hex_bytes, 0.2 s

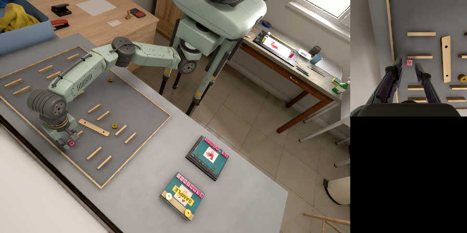R -251 715 304, 0 100 1, 59 -1 81, 32. Base. Camera 1554, 21 80 55, 97 -26 0

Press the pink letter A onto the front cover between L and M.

8027FC802800800800CDC800800800
